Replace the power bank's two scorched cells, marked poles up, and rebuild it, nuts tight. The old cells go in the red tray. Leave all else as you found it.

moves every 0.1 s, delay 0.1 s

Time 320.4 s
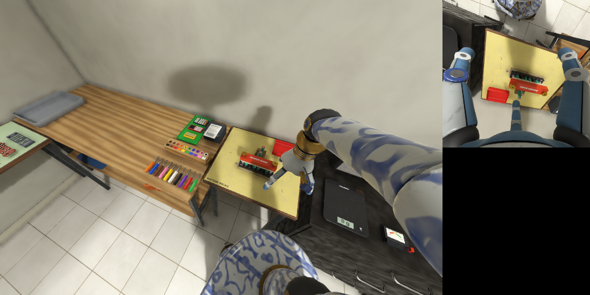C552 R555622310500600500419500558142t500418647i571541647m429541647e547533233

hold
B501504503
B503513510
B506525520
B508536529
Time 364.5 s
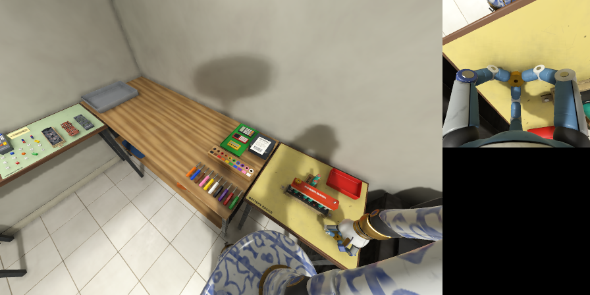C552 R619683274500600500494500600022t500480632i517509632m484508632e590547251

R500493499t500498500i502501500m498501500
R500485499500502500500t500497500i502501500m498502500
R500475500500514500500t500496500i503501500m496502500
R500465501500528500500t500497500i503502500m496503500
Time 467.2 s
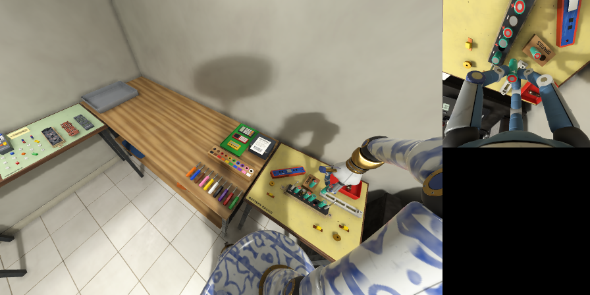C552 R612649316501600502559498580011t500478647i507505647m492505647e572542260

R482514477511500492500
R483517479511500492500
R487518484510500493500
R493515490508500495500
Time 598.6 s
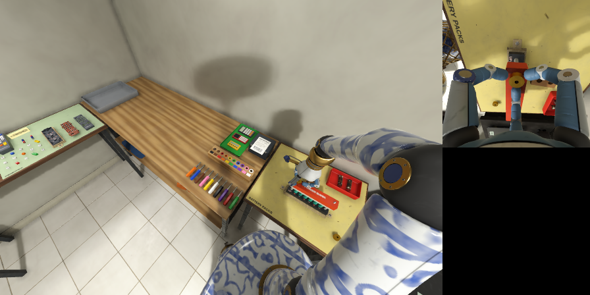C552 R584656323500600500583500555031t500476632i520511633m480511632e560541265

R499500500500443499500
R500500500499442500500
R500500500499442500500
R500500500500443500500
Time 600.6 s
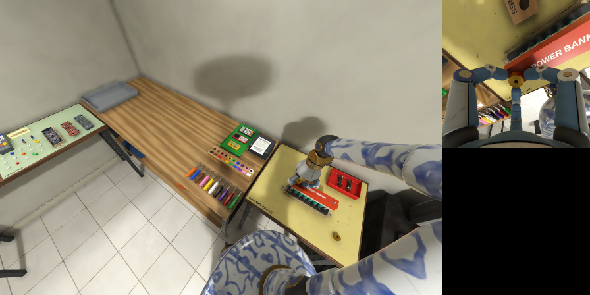C552 R584656323500600500484500401031t500477632i520511633m480511632e583546257

hold
R500500500500502500500t500503500i497499500m502499500
R500500500500503500500t500505500i496498500m504498500e504502498
R500499500500504500500i496498500m504498500e506502498
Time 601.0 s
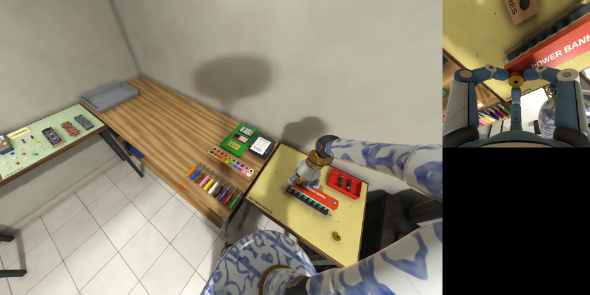C552 R584656323500600500483500401028t500478632i519511633m481511632e584546257

R500499500500504500500t500504500i496497500m504498500e505502498
R500500500500506500500t500498500i500500499m502499500
R500500500500512500500t500501498i496498497m503498497
R500500500500529500500t500504497i493496495m506496495
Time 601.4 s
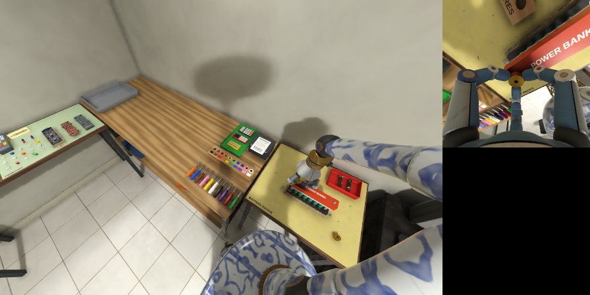C552 R584656323500600500475500403024t500479633i517510633m483510633e586547256

R500500500500546500500t500506497i492495495m507496495
R500499500500555500500t500504498i494497497m506496497
R500499500500558500500t500504498i493497496m506496496
R500499500500558500500t500505498i492497496m507495496
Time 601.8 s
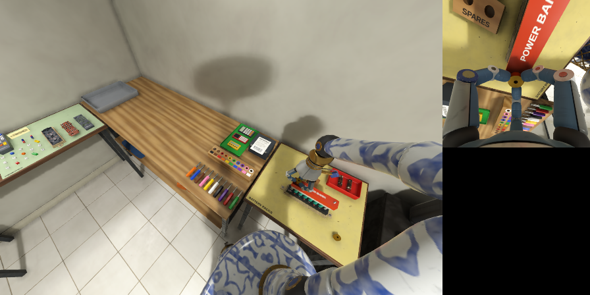C552 R584656323500600500428500431021t500481632i516508632m485509632e581545258

R500499499500558500500t500505497m507495495
R500499499500558500500
R500500500500557500500i492496495
R500499500500557500500
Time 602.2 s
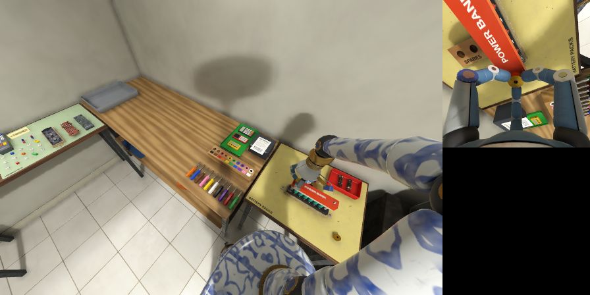C552 R584656323500600500402500519020t500481632i515509632m485509632e575543260

R500499500500558500500
R500500500500558500500
R500499500500557500500
R500499499500557500500
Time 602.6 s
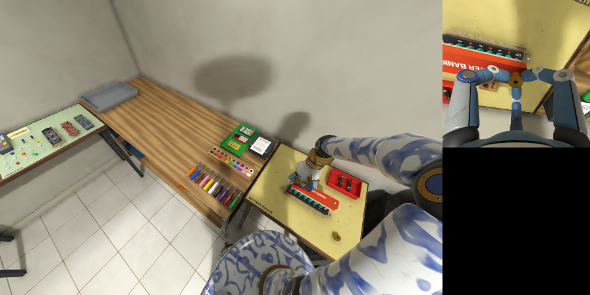C552 R584656323500600500448500585020t500481632i515508632m485509632e570542262

R500499499500558500500
R500499499500558500500
R500500500500558500500
R500500500501558500500
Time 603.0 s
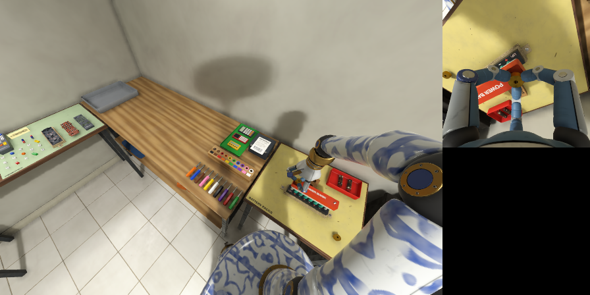C552 R584656323500600500518500598020t500481632i516508632m485509632e566542263

R500499500501558500500
R499499500500557500500
R500500500500557500500
R500500500500558500500
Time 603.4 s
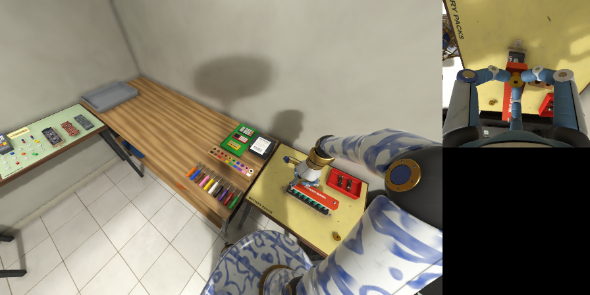C552 R584656323500600500590500543020t500481631i515508632m485509632e562541265

R500499499500558500500i491497495m507494496
R500499499500557500500
R499499500500557500500
R499500500500558500500
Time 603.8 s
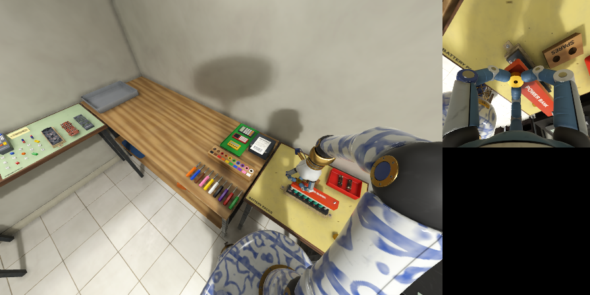C552 R584656323499600500593500462020t500481631i515509632m484509632e558542266

R500500500500558500500
R500499500500558499500
R500499500500554499500
R500499500500535500500
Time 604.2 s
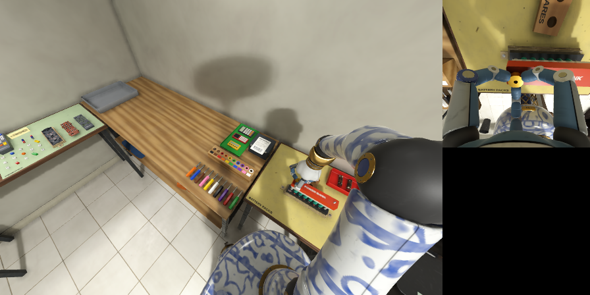C552 R584656323500600500543500410020t500481632i515509632m484509632e554542268

hold
hold
hold
hold
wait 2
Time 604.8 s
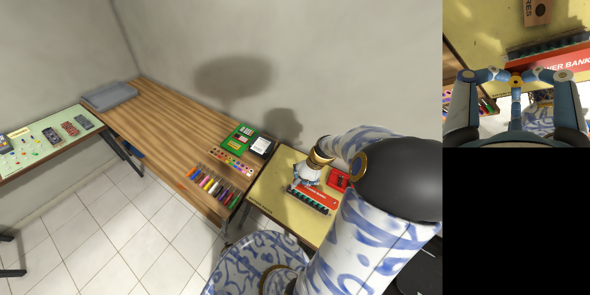C552 R584656323500600500514500401020t500481632i515509632m484509632e553542269

hold
R500499500500502500500t500503499i496498498m504497498
Rt500499500i499500500m501500500
R500499500500494500500i501500500m499500500
R500499500500482500500t500498500i501501500m499501500
R500499500500465500500t500498499i502501499m498501499
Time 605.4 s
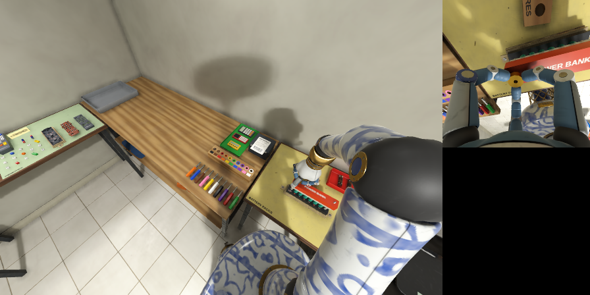C552 R584656323500600500516500401023t500480632i516509633m483509633e553542269

R500500500500451500500t500497499i502501499m498501499
R500500500500444500500
R500500499500443500500t500499500i502501500m498501500
R500500499500442500500t500500501
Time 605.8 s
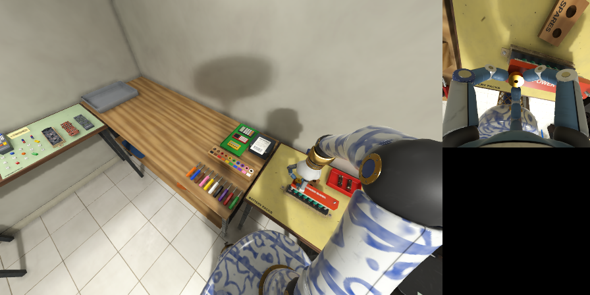C552 R584656324500600500564500423027t500477631i518511632m481510632e556542267

R500500500500442500500
R501500500500443500500t500500501i501500501
R500499500500443500500
R500499500500442500500m500501500
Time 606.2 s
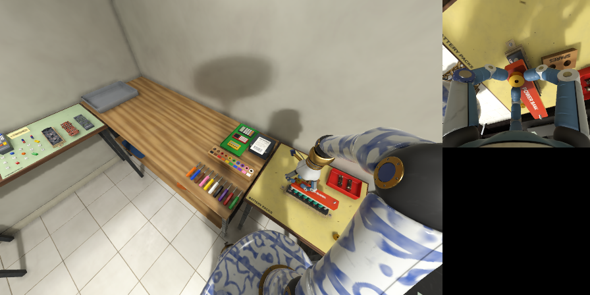C552 R584656323500600500600500506030t500477632i520511632m480511632e560541265

R500500500500442500500
R500500500500442500500
R500500500499443500500
R500500500499443500500
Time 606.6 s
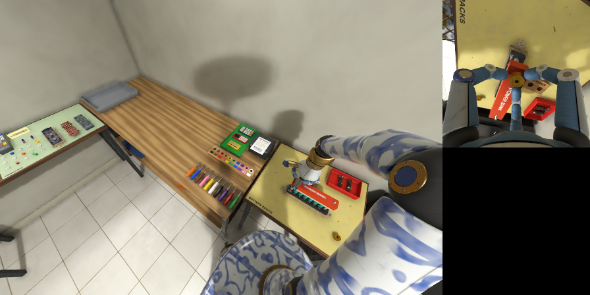C552 R584656323500600500562500578031t500476632i520511633m480512632e563541264

R500500500500442500500
R500500500500442500500
R500500500500442500500
R500500500500442500500
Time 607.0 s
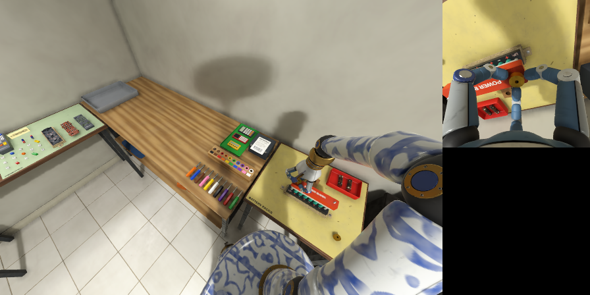C552 R584656323500600500484500599031t500476632i520511633m480512632e567542263

R500499500500443500500
R500499500500443500500
R500500500500442500500
R500500500500442500500
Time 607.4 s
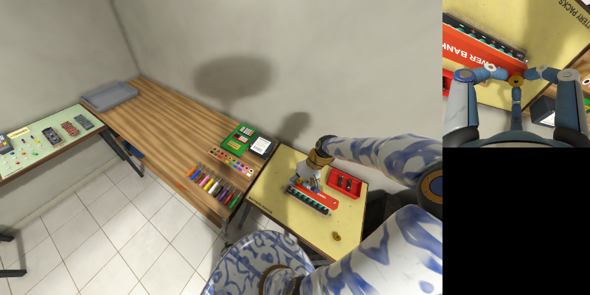C552 R584656323500600500416500554031t500476632i520511633m480512632e571542261

R500500500500442499500
R500500500500443499500
R500500499500442500500
R500500500500442500500
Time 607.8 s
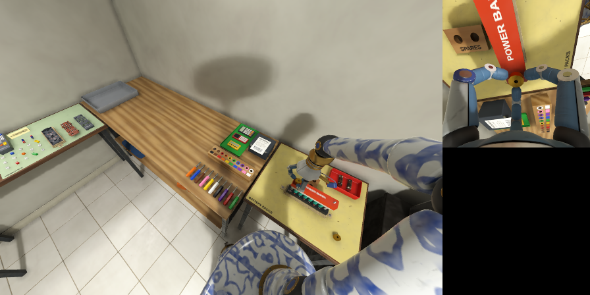C552 R584656323500600500404500474031t500476632i520511633m480512632e576543259

R500500500500442500500
R500499500500443500500
R500500500500447500500e520508494
R501500500500466500500
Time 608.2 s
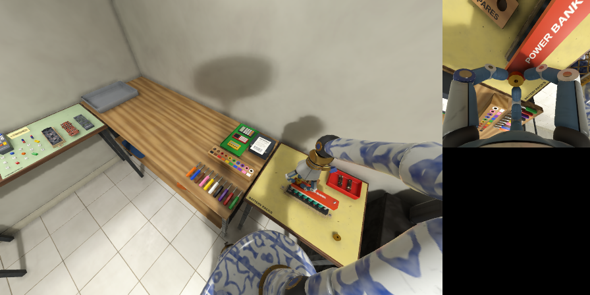C552 R584656323500600500455500411031t500476632i520511633m480512632e582545257

R500500500500487500500
hold
hold
hold
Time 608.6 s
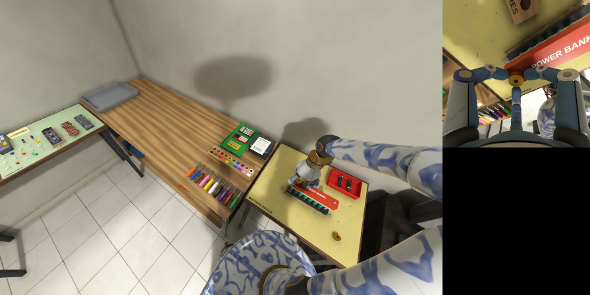C552 R584656323500600500485500401031t500476632i520511633m480512632e586547256

hold
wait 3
R500501500500502500500t500505500i495498500m504497500
R500501500500503500500
R500500500500503500500t500505500i495497500
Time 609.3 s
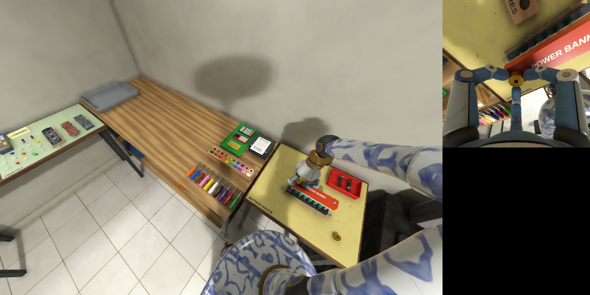C552 R584656323500600500482500402026t500479633i518511633m482511632e586547256

R500499499500504500500t500499500i500499499m504498500
R500500499500507500500t500500499i497498498m502499499
R500500500500512500500t500503497i494497496m505497497
R501500500500528500500t500505497i492496496m505497496
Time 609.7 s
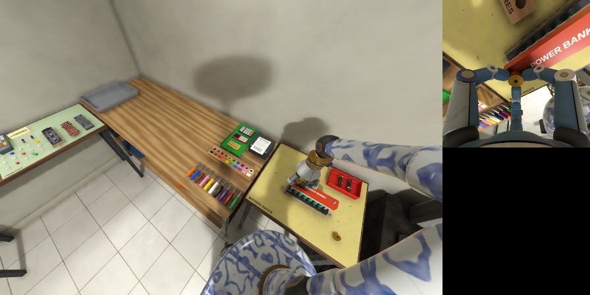C552 R584656323500600500474500403023t500479633i517509633m484509633e585546257

R500499500500546500500i493497496
R500499500500556500500m505496496
R500499500500558500500t500505498i493497496m506496496
R500499500500558500500t500506497i492497495m507495495
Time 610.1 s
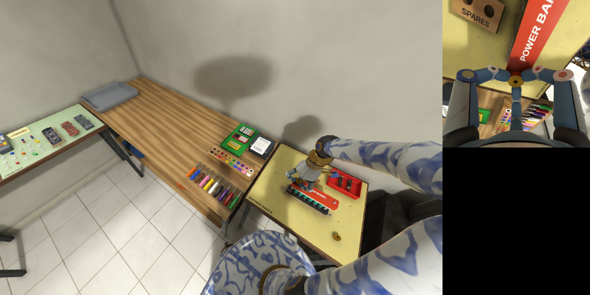C552 R584656323500600500420500439021t500480632i516508632m484509632e580545258

R500499499500557500500
R500499499500558500500
R500499500500558500500i492496495m507494495
R500499500500558500500
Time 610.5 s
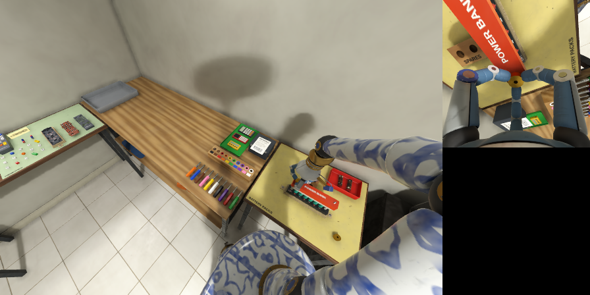C552 R584656323500600500402500519021t500481632i516509632m484509632e574543260

R500499500500557500500
R500499499500557500500
R500499499500558500500
R500499499500558500500
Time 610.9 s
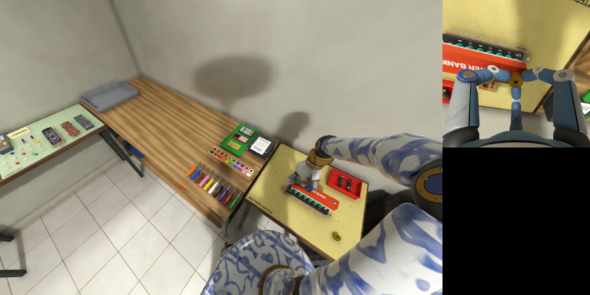C552 R584656323500600500448500585021t500481632i516509632m484509632e570542262

R501499500500558500500
R500500500500558500500
R500500500501558500500
R500499499501557500500
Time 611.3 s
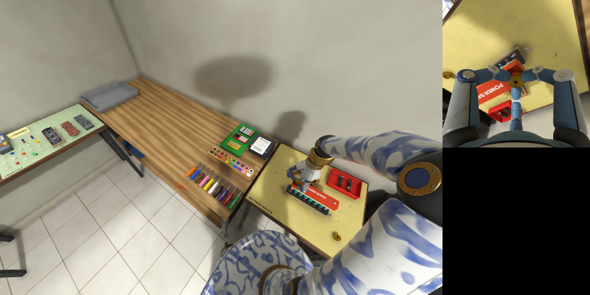C552 R584656323500600500529500596021t500481632i515509632m484509632e565542263

R500499500500557500500
R500499500500558500500
R500499500500558500500
R499499499501558500500
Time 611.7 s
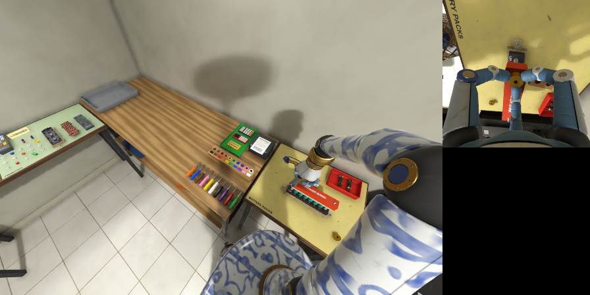C552 R584656323500600500585500552021t500481632i516508632m484509632e562542265

R499500500501557500500
R499499500500557500500
R500499500500558500500
R500499500500558500500
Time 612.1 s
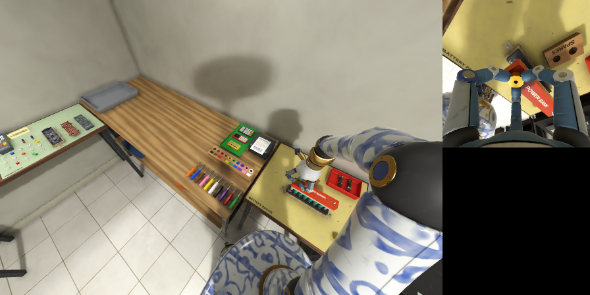C552 R584656323500600500596500472020t500481632i516509632m484509632e558542266

R500499499500557500500
R500499500500557500500i492497495m507493494
R500499500500554500500
R500499500500535500500
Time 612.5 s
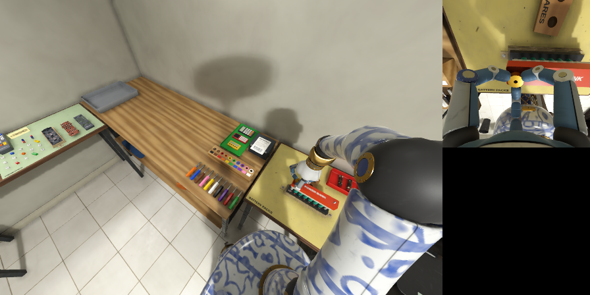C552 R584656323499600500534500406020t500481632i515509632m484509632e554542268

R500499500500514499500
Rt500504498i493498497m506495496
Rt500503498i495499497m504495496
hold
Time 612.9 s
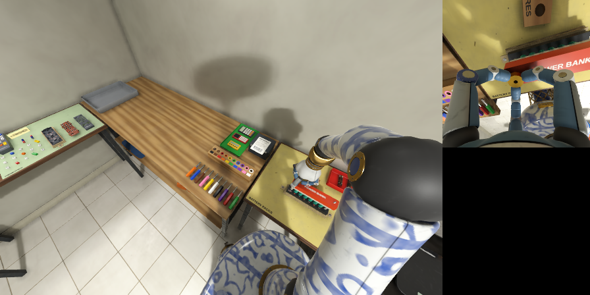C552 R584656323500600500513500401021t500481632i515509632m484508632e553542269

Ri495498497
Rt500502499i497499499m503498498
R500499500500502500500t500501500i500499500m501500500
R500499500500498500500t500499500i501500500m500501500
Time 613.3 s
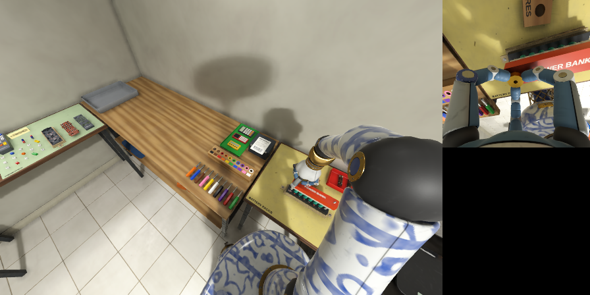C552 R584656323500600500513500401022t500480632i515509633m483508632e552542269

R500500499500489500500t500498500i501501500m499501500
R500500499500474500500t500498500i502501500m498501500
R499500500500457500500t500497500i502502500m498501500
R500499500500447500500
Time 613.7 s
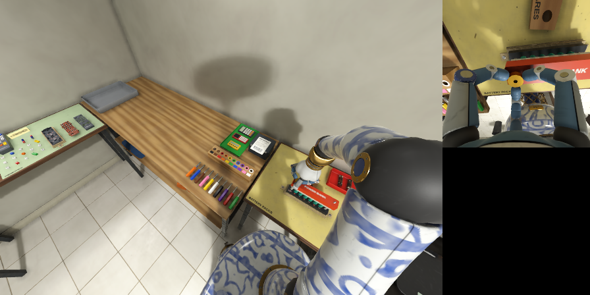C552 R584656323500600500538500407026t500478632i518510633m482510632e553542268

R500500500499443500500t500499500i502501500
R500500500499442500500m499501500
R500500500500442500500
R501499500500442500500
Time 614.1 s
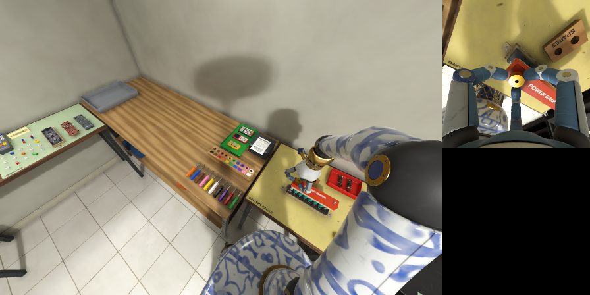C552 R584656323500600500594500465030t500476632i519512633m480511632e557542267

R500500500500442500500
R500500500500442500500
R500500500499443500500
R500499500499443500500
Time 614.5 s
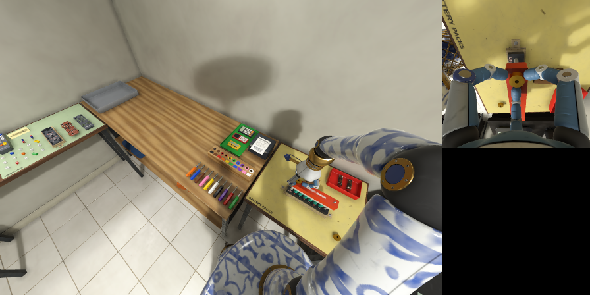C552 R584656323500600500589500546030t500476632i520512633m480511632e561541265

R500500500500443500500
R500500500500443500500
R500500500499442500500
R500499500499442500500
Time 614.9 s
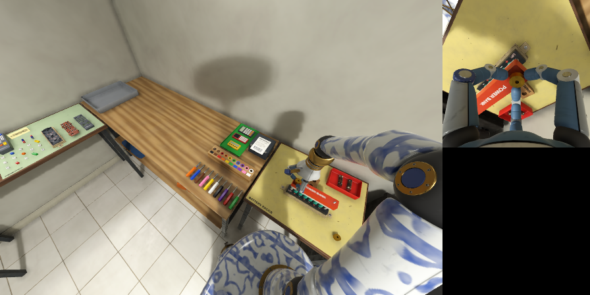C552 R584656323500600500525500597030t500476632i520512633m480511632e564541264

R500500500500443500500
R500500500500443500500
R500500500500442500500
R500499500500442500500
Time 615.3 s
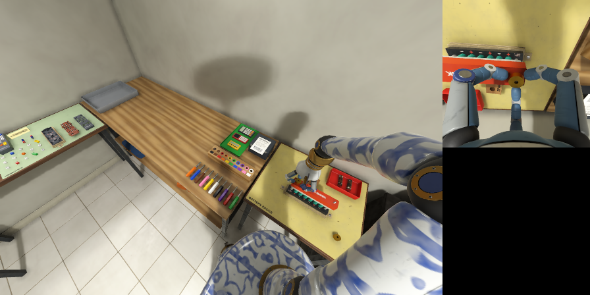C552 R584656323500600500445500584030t500476632i520512633m480511632e568542262

R500500500499442500500
R500500500499443500500e515503495
R500500500500443500500
R500499499500442500500
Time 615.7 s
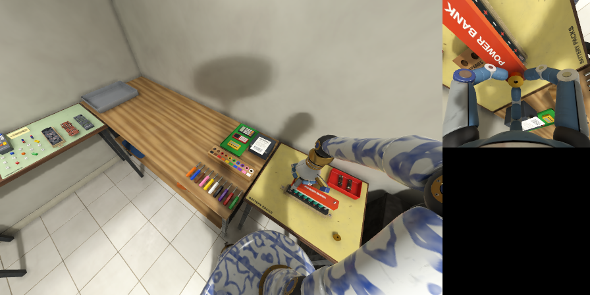C552 R584656323500600500401500515030t500476632i520512633m480511632e573543261

R500500500500442500500
R500500500500443500500
R500500500500443500500
R500500500500442500500
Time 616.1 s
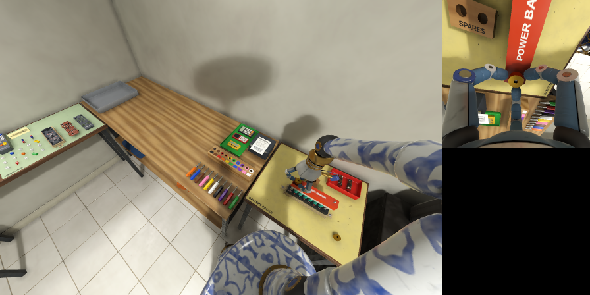C552 R584656323500600500422500437030t500476632i520512633m480511632e579544258

R500500500500442500500
R500500500500455500500e518507494
R500500500500478500500
R500500500500494500500
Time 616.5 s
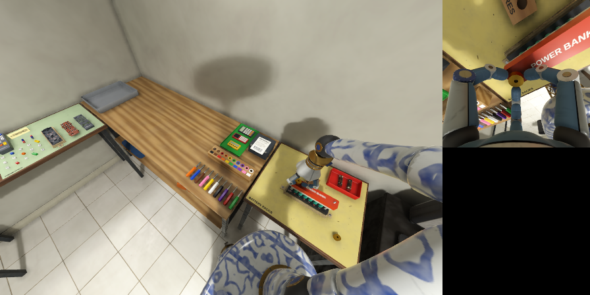C552 R584656323500600500483500402030t500476632i520512633m480511632e586547256

hold
hold
R500500500500502500500t500505500i495497499m504498500
R500500500500503500500
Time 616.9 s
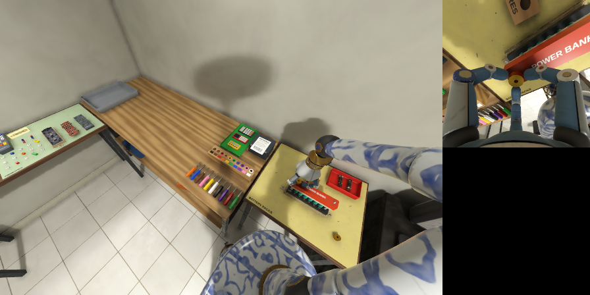C552 R584656323500600500484500401030t500477632i520512633m480511632e587547256

R500499500500504500500t500505500m504498500
R500499500500505500500t500499500i501500500m504498500
R500500500500507500500t500501499i496498498m503498498
R500500499500511500500t500507495i488493492m510494493
